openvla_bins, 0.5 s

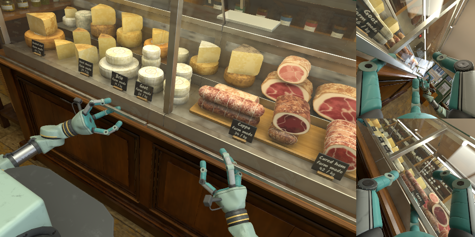R 121 122 771, -22 -86 46, 89 -37 -26, 83, tips 0 -49 147, 42 24 147, -47 21 146. L -225 -26 916, 93 -37 -3, -28 -65 -70, 84, tips 0 49 147, 42 -30 146, -42 -24 147. Camera 1402, 9 -80 -59

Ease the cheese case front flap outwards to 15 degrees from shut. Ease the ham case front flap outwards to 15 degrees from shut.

132 143 149 128 128 128 228 128 105 128 148 139 128 105 146 132 130 142 151 129 128 128 227 128 150 128 156 118 132 108 117 128
